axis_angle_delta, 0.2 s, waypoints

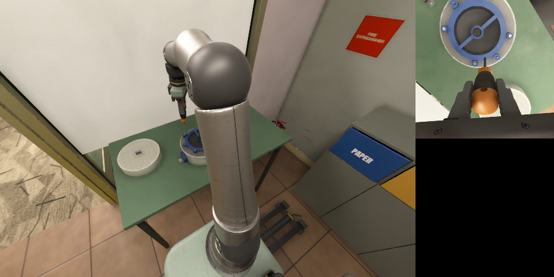R 539 -77 319, 0 0 -100, -82 57 -1, 31. Base. Camera 2 110 723, 59 -34 -73, -50 -86 0

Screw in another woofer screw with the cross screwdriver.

position: -4.1 0.1 0.2; rotation: 0.00 0.00 1.00 28.0; gripper: 2.2
base: 0.0 0.0 0.0
